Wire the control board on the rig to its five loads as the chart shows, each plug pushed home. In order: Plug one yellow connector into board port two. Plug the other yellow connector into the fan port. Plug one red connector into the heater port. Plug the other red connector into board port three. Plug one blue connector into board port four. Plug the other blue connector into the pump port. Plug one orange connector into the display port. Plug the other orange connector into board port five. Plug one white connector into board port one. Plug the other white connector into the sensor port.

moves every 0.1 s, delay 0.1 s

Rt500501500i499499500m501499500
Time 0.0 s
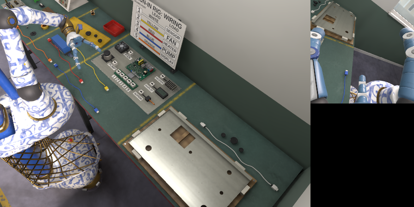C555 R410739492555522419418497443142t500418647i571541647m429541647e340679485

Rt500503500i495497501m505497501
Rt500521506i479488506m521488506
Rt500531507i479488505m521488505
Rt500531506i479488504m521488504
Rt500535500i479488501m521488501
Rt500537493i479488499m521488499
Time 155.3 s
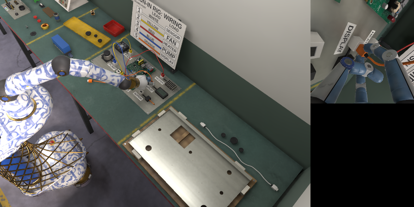C555 R492810505554566553546425547023t500528602i514503649m485503648e393722460

R503502503492500506500
R504502504492500509500
R504502503493501510500
R503503502495501508500
R501504501499501504500
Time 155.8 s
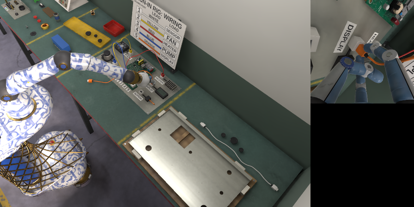C555 R493810506545577545554436555023t500529602i515503649m485502648e392724470

R500505499504500498500
R499506498507500494500
R498506498506500493500
R498506498504500494500
R500505500500500499500
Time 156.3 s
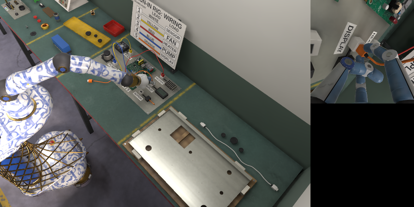C555 R493810505550570550550429549023t500529602i515503649m485503648e393723465

R501504501497500503500
hold
hold
hold
R501500501
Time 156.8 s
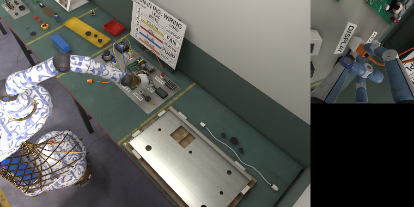C555 R493810505549572549551430551023t500529602i515504649m486503648e393723465

R501497501
R501497501
hold
R500498500
hold
Ri502502499m498503499
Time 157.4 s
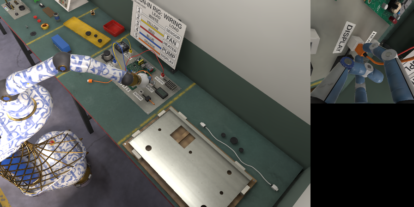C555 R493809506549572549551431551023t500529602i514501648m485501648e393722466

Ri510506500m490506500
Ri508506499m492506499
Rt500500499i510507500m490506500
Ri501504500m499504500
Ri497503500m504503500
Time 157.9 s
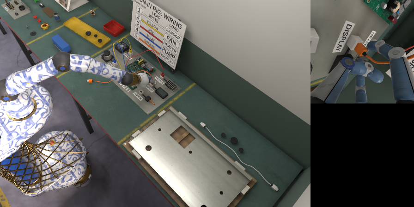C555 R493809506549572549551431551036t500529602i524507648m476507647e393722466

Rt500500501i494502500m506502500
Ri496501499m504501499
Rm502501499
Ri499500499
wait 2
R495493495
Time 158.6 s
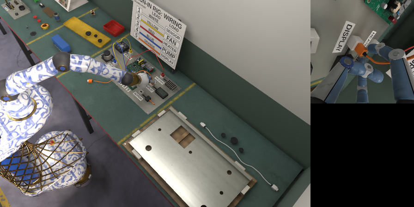C555 R493809506549572549551431551031t500529602i518510647m482510646e393722466

R491485490500500501500
R489473483500501506500
R490465480500503512500
R492460479500504516500
R494459479499505518500
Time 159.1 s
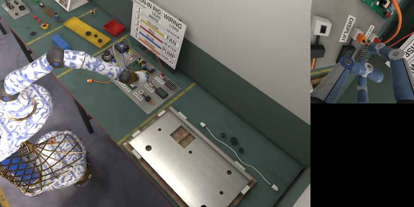C555 R489797498542577548560437549031t500529602i518510647m482510646e389714465

R493459480499505518500
R489462482498505518500
R479468488497505519500
R469477497497506519500
R463488506496506518500e491490514
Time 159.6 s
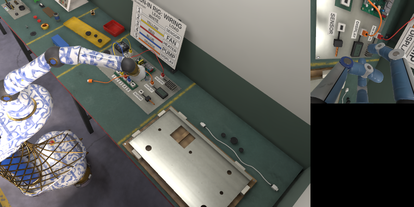C555 R481779490520588542581461544031t500529602i518510647m482510646e388712465

R461498512496505518500
R461505517495505519500
R460508518494506519500
R461508518494506518500
R461508517493506517500
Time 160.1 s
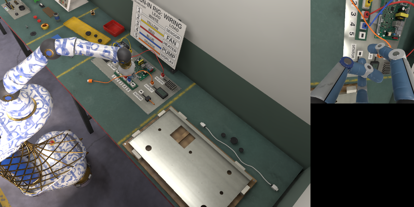C555 R460779496496594534593491536031t500529602i518510647m482510646e383708472

R461509517493506517500
R461509518492506517500
R461509518492506517500
R461509518491506517500
R460509518490506516500
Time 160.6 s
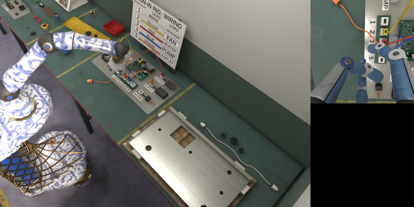C555 R439784505472593523594523524031t500529602i518510647m482510646e378707480

R461510518490505516500
R461512517490505516500e494509521
R462515515489506515500
R464520514488506514500
R466526511489505514500
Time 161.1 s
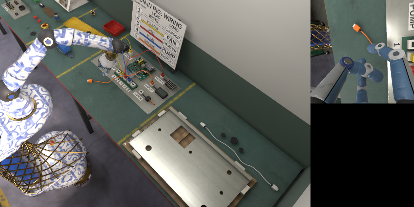C555 R418790513449586510586550507031t500528602i518510647m482510646e375709490

R470533507491504511500
R474537504494502507500
R481530502497501503500
R489518500
R495508499
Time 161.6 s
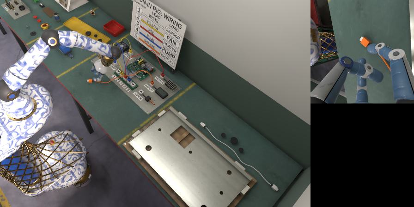C555 R405806516438578503578562496031t500529602i518510647m482510646e374716498

hold
hold
R500500500
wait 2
R492511502500500501500
R486521503501500502500
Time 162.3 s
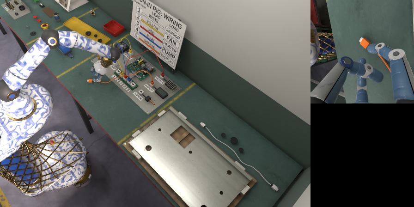C555 R404807515438579503579562497031t500529602i518510647m482510646e374716498

R486521502
R491515501
R495509500
R497506500
hold
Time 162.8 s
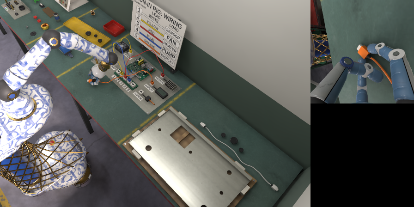C555 R398816516437577504577563497031t500529602i518510647m482510646e374719500

hold
hold
hold
hold
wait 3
Ri489494499m510495499
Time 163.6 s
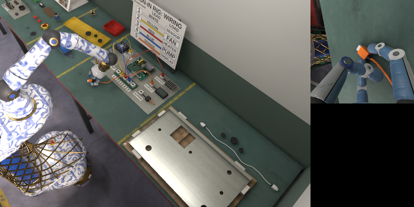C555 R398816516437577504577563497031t500529602i518510647m482510646e374719500

hold
Ri489494498m511494499
Ri486495496m512496498
Ri484496495m514497497
Rm516498495
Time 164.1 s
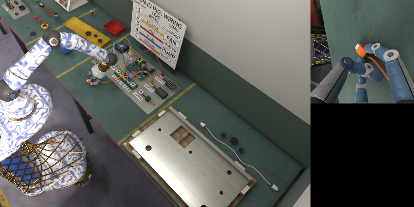C555 R398816516437577504577563497024t500529602i514505648m484506649e374719500

hold
R500500499m517498494
Ri485498494
hold
R500500500
hold
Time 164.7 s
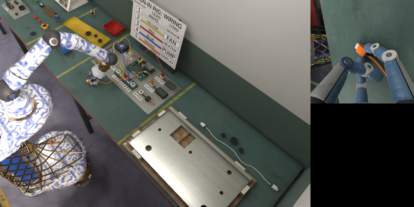C555 R398816516437577504577563497024t500529602i514504649m485505650e374719500

Ri491499496m508498497
Ri485496492m515495492
hold
hold
Ri486498494m515498494
Ri486499494
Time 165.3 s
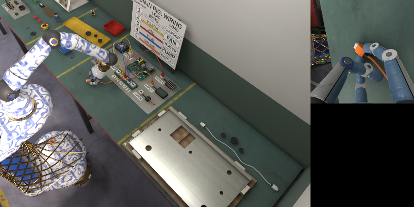C555 R398816516437577504577563497023t500528602i514502648m484503649e374719500

hold
hold
hold
hold
Ri484497492m517496492
Ri483497491
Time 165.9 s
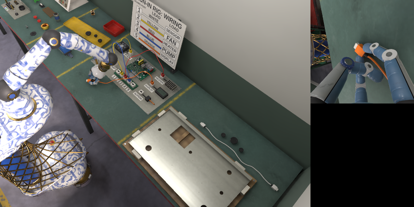C555 R398816516437577504577563497023t500528602i514502648m484503649e374719500

hold
Ri484498492
hold
Ri485499493
hold
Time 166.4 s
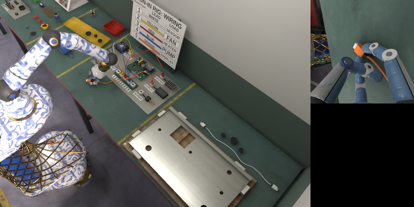C555 R398816516437577504577563497023t500529602i513501647m484502648e374719500

hold
hold
Rt500500499i483497491m517497492
Ri481497490
hold
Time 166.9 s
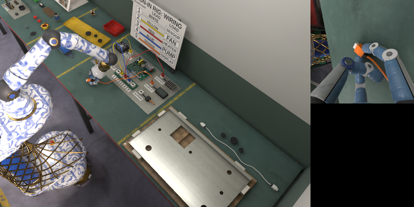C555 R398816516437577504577563497023t500529602i513500646m484502648e374719500

Rt500500501
Ri482498491m518497491
Ri483499492
hold
hold
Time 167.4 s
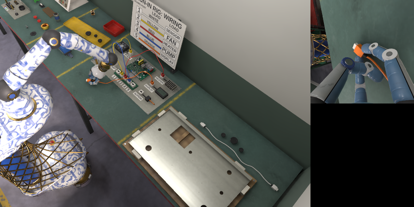C555 R398816516437577504577563497023t500529603i513500646m484502648e374719500

hold
R500501500
hold
R500501500
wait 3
Ri508505499m494503500
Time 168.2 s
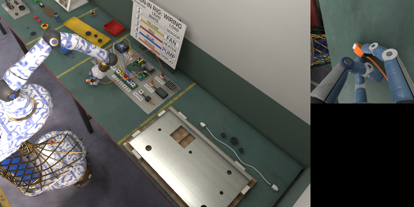C555 R398817516437577504577563497023t500529602i513500646m484502648e374719500

Rm491505500
Rt500500499i509505499m490506500
Rt500499498i509506500m494505500
Ri502505502m502503500
Ri498503502m508503500
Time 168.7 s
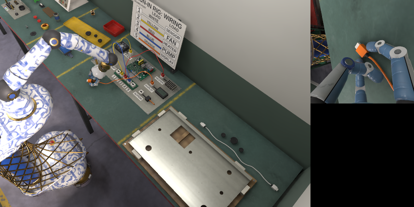C555 R398817516437577504577563497036t500528601i523506644m475507647e374719500

Rm513503499
Rt500501501i497499500m515503499
Rt500501502m512502499
Rm505501501
Ri498499500m497500501
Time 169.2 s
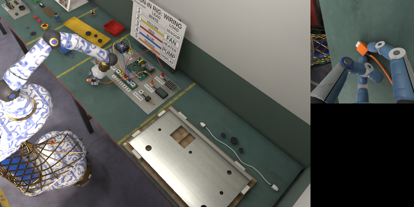C555 R398817516437577504577563497027t500529602i521508646m489508647e374719500

Ri496499499m489499501
R500499500i494499499m485497500
R503490500i494500499m485495498
R507480499i499500500m493500499
R513477499i502501501m502504500
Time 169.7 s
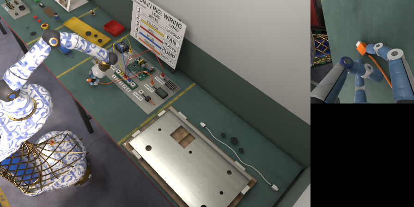C555 R399814516437577504577563497032t500529602i516507646m475504646e374718500

R517481500499499500500i503502501m507506501
R513490500i502503501
Rm504502500
R501499499
hold
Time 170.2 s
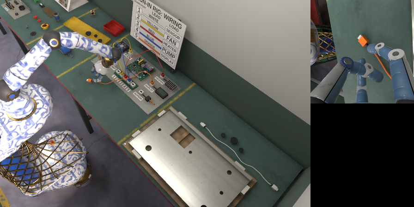C555 R404808516437578503578563497031t500529602i518510647m481510647e375718498

R498501500500501500500
R488510502501508499500e493494504
R479518502501514499500
R481518502500511499500
R489514501
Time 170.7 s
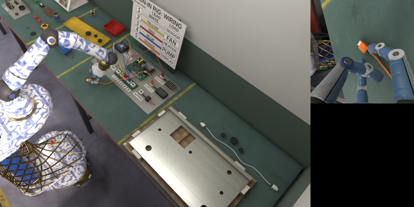C555 R399813517438578511577563488031t500529603i518510647m481510647e373716499

R495509501500500500500
R497505500
R499502500
hold
hold
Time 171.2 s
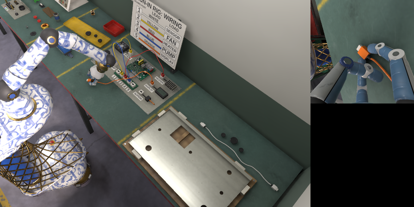C555 R397816517439578512577563487031t500529603i518510647m481510647e372716500

hold
Ri492496500m509496500
Ri491495501
Ri490495500m510495500
Ri489495499m510495499
Ri486496497m512496498
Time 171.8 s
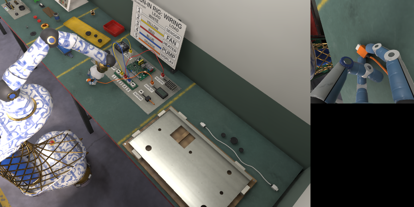C555 R397816517439578512577562487026t500529602i515507649m484507649e372716500

Ri485497496m515497496
hold
hold
Rm515499495
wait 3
Ri494500496m507500496
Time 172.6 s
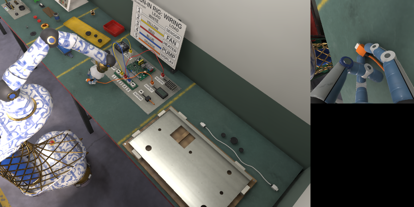C555 R397816517439578512577562487024t500529603i515505651m485505651e372716500

Ri489498495m513497494
hold
Ri489497495m512497495
Ri489498495
hold
Rm512498495
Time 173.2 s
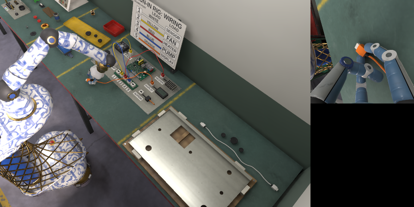C555 R397816517439578512577563487024t500529602i515504650m485505650e372716500

hold
hold
Ri492499497m508500497
Ri484495492m515496492
hold
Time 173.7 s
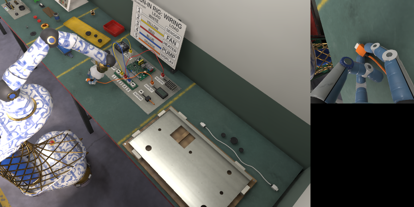C555 R397816517439578512577562487024t500529602i515505649m485505650e372716500

Ri484496492
Ri485498493
Ri485499494m515498494
hold
hold
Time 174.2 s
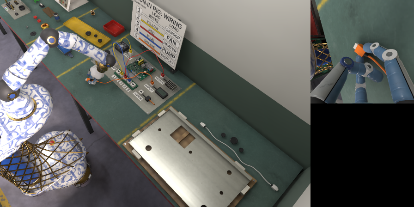C555 R397816517439578512577562487023t500529603i515502648m485503648e372716500

hold
Ri483497492m516497492
Ri483496491m517496491
hold
Ri483497492m517497492
Ri483499493
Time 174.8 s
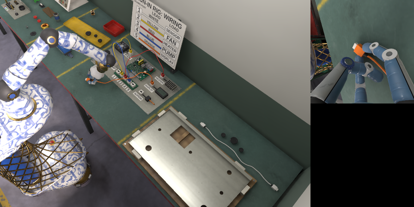C555 R397816517439578512577562487023t500529603i515500647m485501647e372716500

hold
hold
hold
hold
hold
R500490500
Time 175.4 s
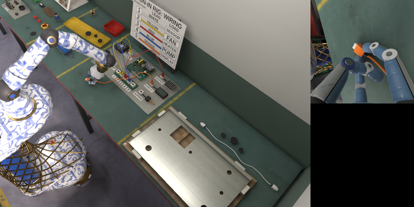C555 R397816517439578512577562487023t500529603i515501647m485501647e372716500

R501479500501500499500
R505466498504499496500
R510456496508497492500
R514453495511496488500
R517454495511495486500
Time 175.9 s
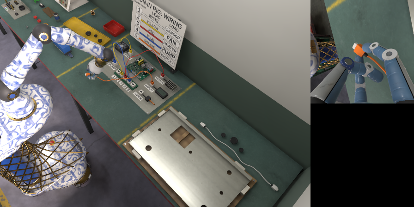C555 R400801516445582517582556494023t500529602i515501647m485501647e368706495

R519456494511495485500
R520457494511495485500e482475480
R522459494511495485500e484479482
R525461493510495485500
R528464492509495484500
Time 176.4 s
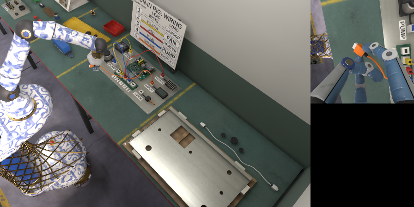C555 R411778514467589530594531511023t500529603i515501647m485501647e359691484

R530467491508495483500
R533471491508495483500
R535474491508496483500
R537476490507496482500
R537477490506496482500
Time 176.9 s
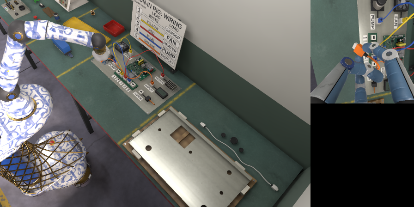C555 R429763509491590542598499522023t500529602i515501647m485501647e356685476

R538478490505495481500
R539480490505495481500
R539485490505496481500
R540493491504497481500
R535510493503497480500
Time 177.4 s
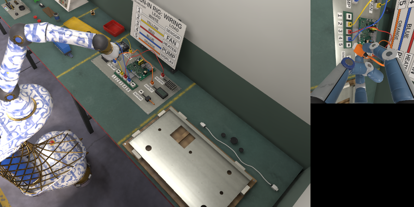C555 R450753504517585551589465528023t500529603i515501647m485501647e359685471

R527527497503496480500
R516540499502497480500
R509546501502497480500e503501497
R503549501501497480500
R502550501500498480500
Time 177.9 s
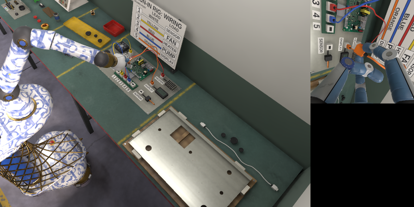C555 R462769504541572556569435532023t500529602i515501647m485501647e363687468

R500551501499499481500
R499552500498499482500e521517503
R499552500498499485500
R500550500498500489500
R500539500
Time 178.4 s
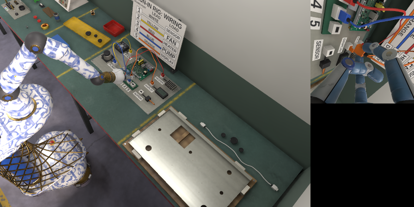C555 R463794504559557556546418535023t500529603i515501647m485501647e372694468

R500525500
R499512500
hold
hold
hold
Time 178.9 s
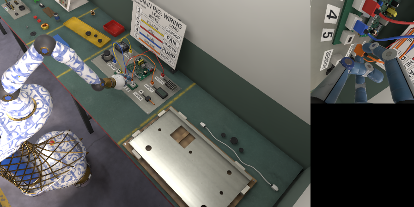C555 R463804504561556556543417535023t500529602i515501647m485501647e378702472

hold
R500500500
hold
hold
hold
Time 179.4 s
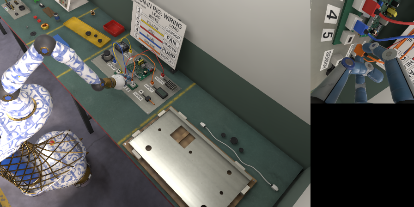C555 R463804504561556556544417535023t500529603i515501647m485501647e378702472

hold
hold
R500504501500499499500
R500508502
R500510502
R500508501501500499500
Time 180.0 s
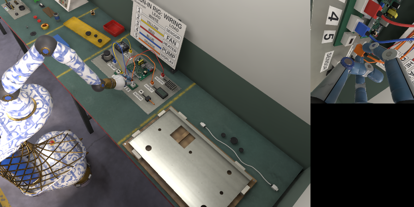C555 R463805505561556556543417536023t500529602i515501647m485501647e379703472

R500506500
R500505499500500500500
R500503500
R500502500
hold
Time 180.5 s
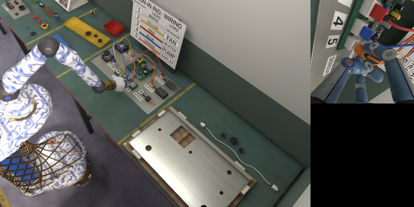C555 R463808505561555557542416535023t500529603i514501647m485501647e381705473

hold
R501503499504500504500
R502504498506500507500
R502504500500500507500
R502502503492500505500
